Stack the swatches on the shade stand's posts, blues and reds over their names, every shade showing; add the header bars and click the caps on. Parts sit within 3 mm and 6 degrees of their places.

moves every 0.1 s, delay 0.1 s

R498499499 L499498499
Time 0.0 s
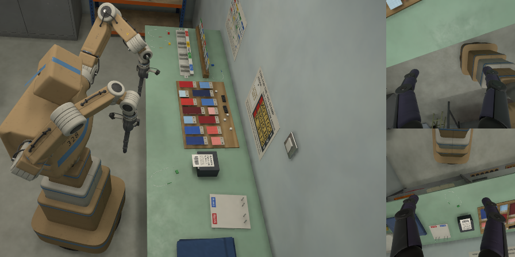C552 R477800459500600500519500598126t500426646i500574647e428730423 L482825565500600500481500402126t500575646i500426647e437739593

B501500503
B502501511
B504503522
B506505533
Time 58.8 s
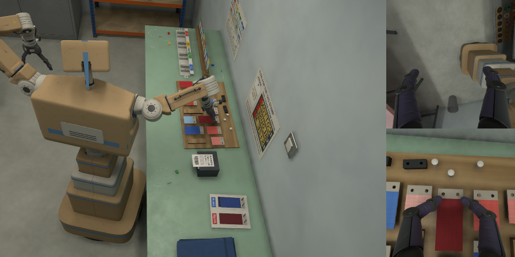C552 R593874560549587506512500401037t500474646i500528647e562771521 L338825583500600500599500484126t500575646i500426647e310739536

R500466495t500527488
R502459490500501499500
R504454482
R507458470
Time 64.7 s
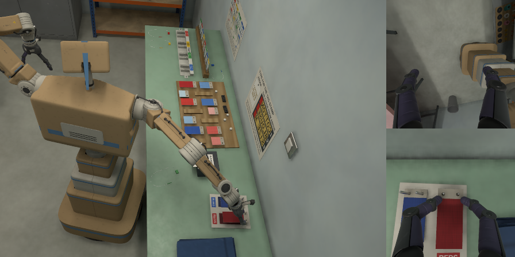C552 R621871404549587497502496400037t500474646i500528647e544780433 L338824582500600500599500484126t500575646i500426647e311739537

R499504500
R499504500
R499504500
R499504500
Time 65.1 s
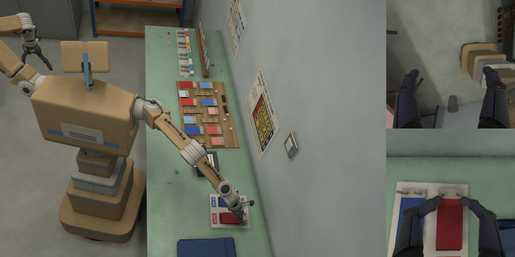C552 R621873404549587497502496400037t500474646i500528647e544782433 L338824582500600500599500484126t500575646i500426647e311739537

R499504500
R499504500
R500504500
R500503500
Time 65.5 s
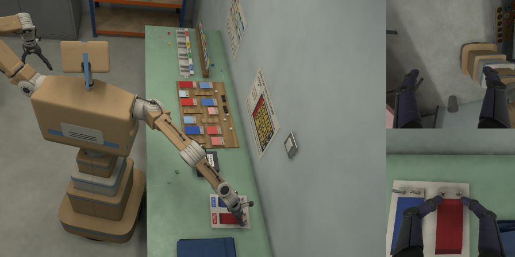C552 R621876404549587497502496400037t500474646i500528647e544784433 L338824582500600500599500484126t500575646i500426647e311739537

R499501500
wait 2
Rt500528488
Rt500523491i500465485
Rt500509497i500482494
Rt500497500i500499499
Rt500494500i500503499
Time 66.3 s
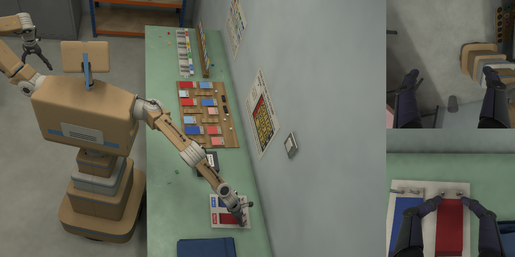C552 R621877404549587497502496400037t500474646i500528647e545785433 L338824582500600500599500484126t500575646i500426647e311739537

Rt500494500
Ri500504500
Rt500499500i500502500
hold
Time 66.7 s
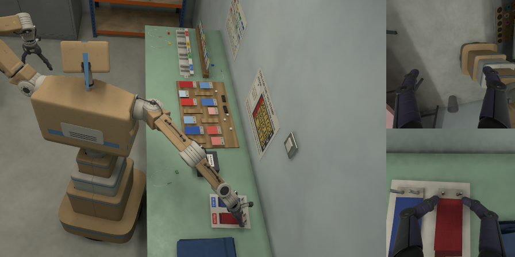C552 R621877404549587497502496400046t500468646i500531646e545785433 L338824582500600500599500484126t500575646i500426647e311739537

R499492500
R499483500
R499473500
R498465502i500499500
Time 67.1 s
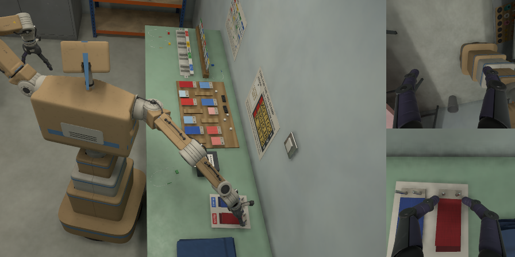C552 R621872404549587497501496400046t500469646i500531646e544782433 L338824582500600500599500484126t500575646i500426647e311739537

R495460511500499501500e491463501
R490459523e488456504
R484469535501499501500
R480482543501498502500
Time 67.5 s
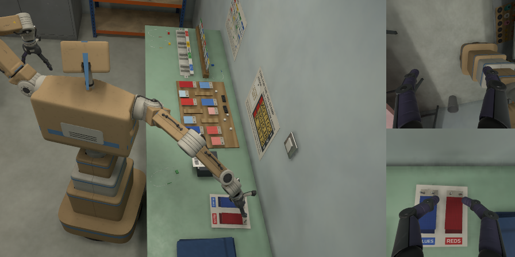C552 R618856410549587497502495400045t500469646i500530646e541766434 L338825582500600500599500484126t500575646i500426647e311739537

R479491547e497467516
R479497548501499502500e504470525
R478499549501499502500e509472533
R478500550501498502500e512475538
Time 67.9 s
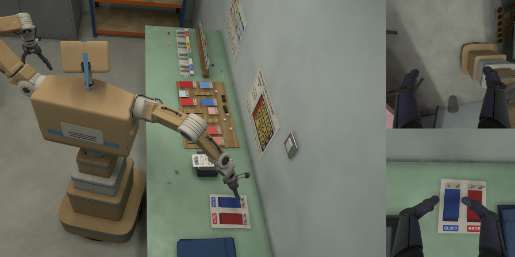C552 R610853431547588498504496400045t500469646i500530646e540751442 L338825582500600500599500484126t500575646i500426647e311739537

R477500549502499502500
R478500547502499502500
R478499548
R478499547500499502500
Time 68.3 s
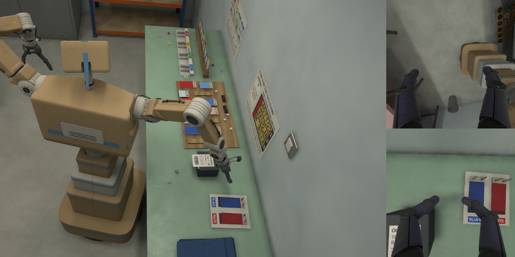C552 R602853453545589500505497400045t500469646i500530646e543742455 L338825582500600500599500484126t500575646i500426647e311739537

R478499548500499502500e502491519
R478499548501498502500
R479499547
R479499546501499502500
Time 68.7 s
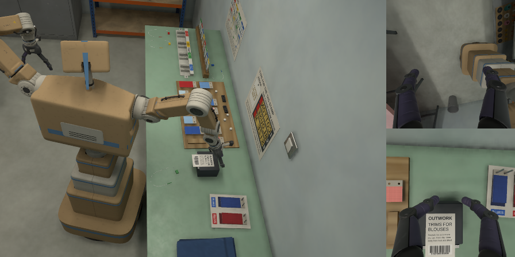C552 R593853475543590501507497400045t500469646i500530646e545737463 L338825582500600500599500484126t500575646i500426647e311739537

R478499547501499502500
R478499548501499502500
R478500548501499502500e509503528
R478500548500499502500e513510520
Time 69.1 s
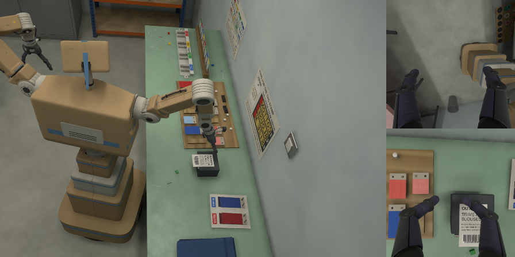C552 R585853496541591502508498400045t500469646i500530646e548736476 L338825583500600500599500484126t500575646i500426647e311739537

R478499548501499502500e515515517
R480498547501499501500e512513526
R480500547501499501500e507509540
R478504549501498501500e505511546
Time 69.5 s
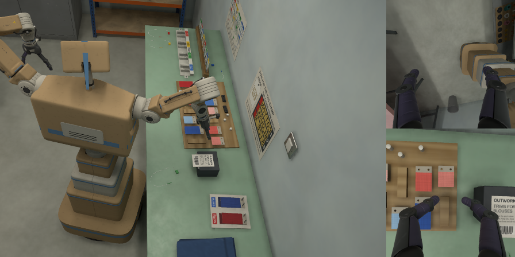C552 R577853517539592502510499400045t500469646i500530646e554740486 L338825582500600500599500484126t500575646i500426647e311739536

R480515543501498502500e506518546
R483527536e506525546
R489532524501499502500
R494532512
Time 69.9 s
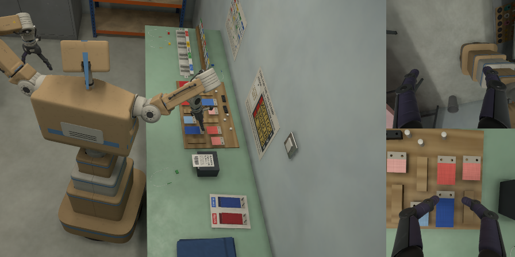C552 R570862535537593503511499401045t500469646i500530646e557748506 L338825583500600500599500484126t500575646i500426647e310739536

R497523504
R498515500
R500507499
R500502500
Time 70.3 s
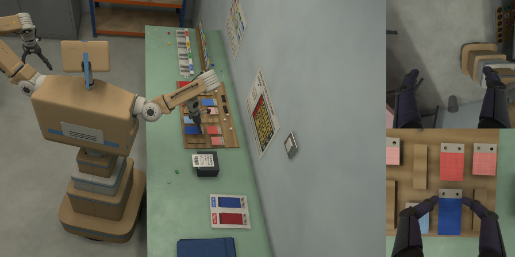C552 R569872537536593503511499401045t500469646i500530646e559757515 L338825582500600500599500483126t500575646i500426647e310739536

hold
hold
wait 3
R499502498
R498506498
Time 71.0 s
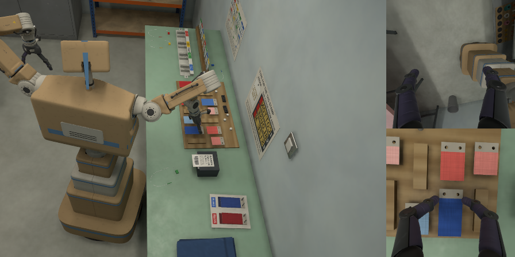C552 R569872537536593504512500401045t500469646i500530646e560757515 L338825582500600500599500484126t500575646i500426647e310739536

R499506499
R500503499
hold
hold
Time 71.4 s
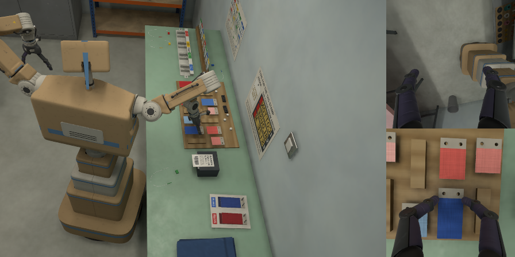C552 R569875537536593504512499401045t500469646i500530646e560760516 L338825583500600500599500484126t500575646i500426647e310739536

R500499499
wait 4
R500499498
hold
hold
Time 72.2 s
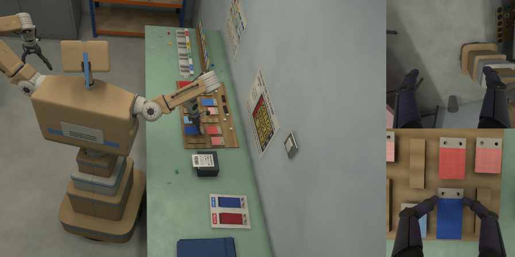C552 R569875537536593504512500401045t500469646i500530646e560760516 L338825582500600500599500484126t500575646i500426647e310739536

hold
Rt500505500i500496500
hold
Rt500505500i500496500
Rt500505500i500496500
Rt500502500i500501500
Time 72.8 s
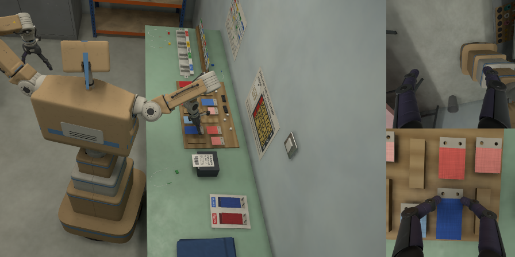C552 R569875537536593504512500401037t500474646i500528647e560760516 L338825582500600500599500484126t500575646i500426647e310739536

Rt500510497i500485496
Rt500520492i500470488
Rt500528487i500459480
R500494499t500528488
R500486499
R500476498
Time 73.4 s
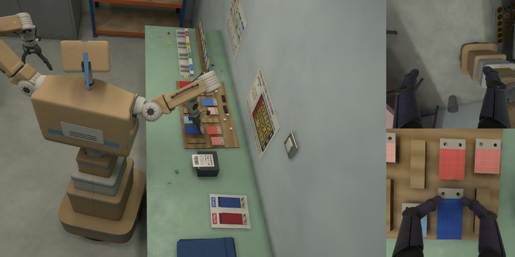C552 R569873537536593504512500401037t500474646i500528647e560759515 L338825583500600500599500484126t500575646i500426647e310739536

R501466497500501500500
R505459491
R509455483500501500500e491466460
R514459472500501500500e491471452
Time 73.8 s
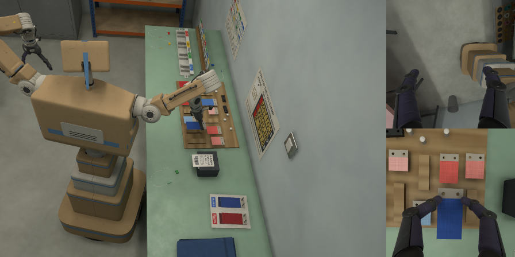C552 R570859534536593504511500401037t500474646i500528647e558749506 L338825583500600500599500484126t500575646i500426647e310739536

R520471462e493481447
R524484455499501500500
R525493452499502500500
R525498451
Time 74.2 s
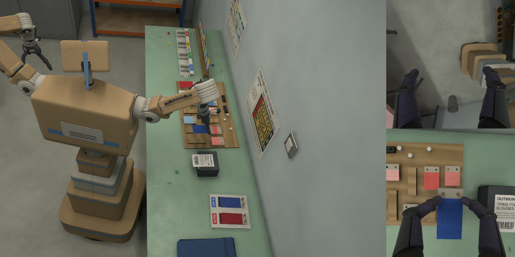C552 R578848517535594504510500400037t500474646i500528647e554740483 L338825582500600500599500484126t500575646i500426647e310739536

R526499450
R525499450500501499500
R524498451
R524498451499502500500
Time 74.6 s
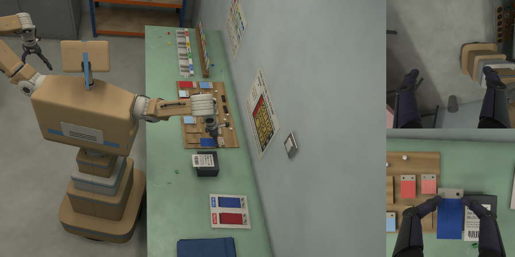C552 R588848495536593504508501400037t500474646i500528647e548740463 L338825582500600500599500484126t500575646i500426647e311739537

R525499451
R525499451
R524498451499501499500
R525498450
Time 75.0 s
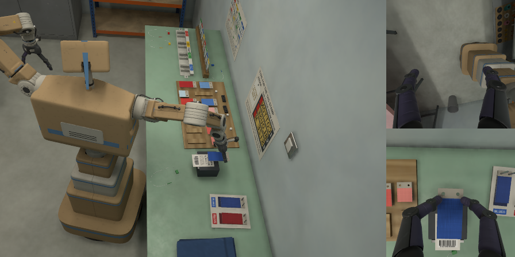C552 R598848474535594503507500400037t500474646i500528647e542742452 L338825582500600500599500484126t500575646i500426647e311739537

R524499451500501500500
R524498451500502500500
R525498452
R525500451
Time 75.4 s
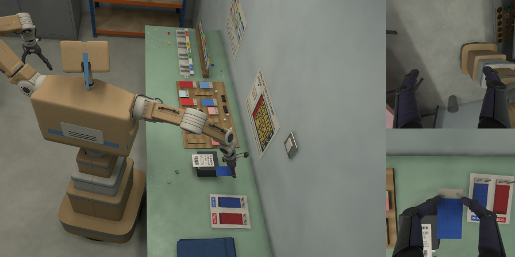C552 R608848452535594502505500400037t500474646i500528647e540746446 L338825582500600500599500484126t500575646i500426647e311739537

R524502452500501499500
R523510455
R520522460499502499500
R514530471
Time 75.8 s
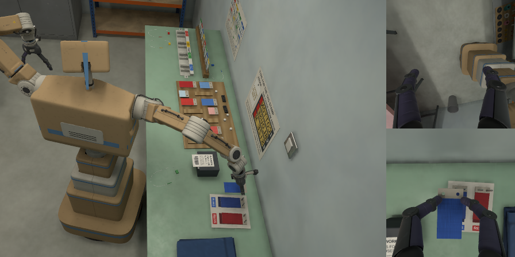C552 R618852432535594502504501400037t500474646i500528647e544755442 L338825582500600500599500484126t500575646i500426647e311739537

R508532484
R503527493
R500519498
R499510500
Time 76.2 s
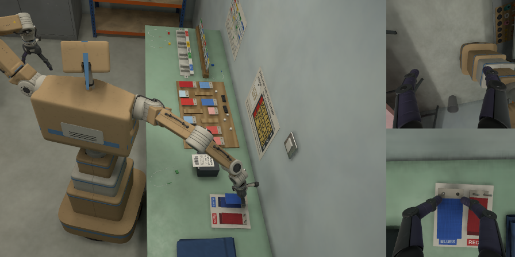C552 R621865425536593501503500400037t500474646i500528647e549767441 L338824582500600500599500484126t500575646i500426647e311739537

R499503501
hold
hold
hold
hold
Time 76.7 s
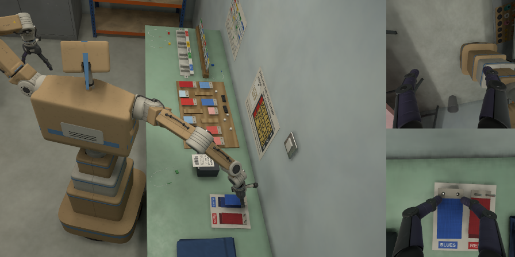C552 R621867425536593500503499400037t500474646i500528647e550769441 L338824582500600500599500484126t500575646i500426647e311739537

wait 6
R498499500
R498500500500501500500
R499502500
R499504500
R499504500
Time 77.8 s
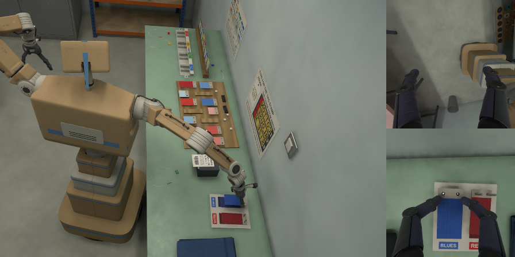C552 R621868425536593500502499400037t500474646i500528647e550770441 L338825582500600500599500484126t500575646i500426647e311739537

R499504500
R500504499
R500504499
R499504500
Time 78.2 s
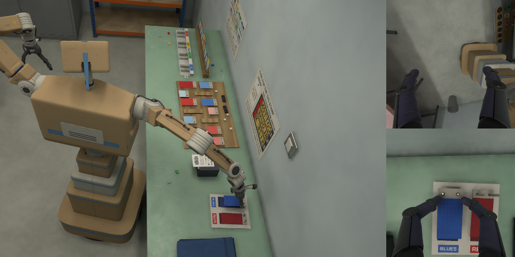C552 R621870425536593500502500400037t500474646i500528647e550772440 L338824582500600500599500484126t500575646i500426647e311739537

R499504500
R499504500
R499504500
R499504499
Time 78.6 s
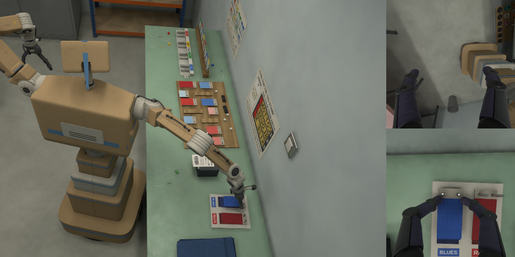C552 R621873425536593500502500400037t500474646i500528647e551774440 L338824582500600500599500484126t500575646i500426647e311739537

R499504499
R499504500
R499503500
hold
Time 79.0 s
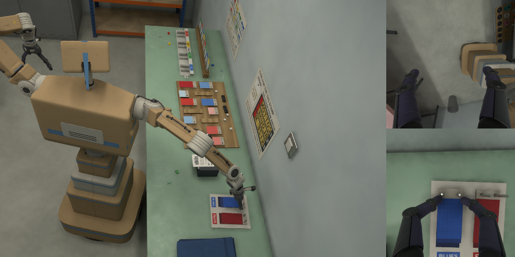C552 R621876425536593500502500400037t500474646i500528647e551776440 L338824582500600500599500484126t500575646i500426647e311739537

R499499500
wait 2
Rt500526489i500460482
Rt500516494i500473490
Rt500502499i500492498
Rt500495500i500502500
Rt500494500i500503500
Rt500494500i500504500
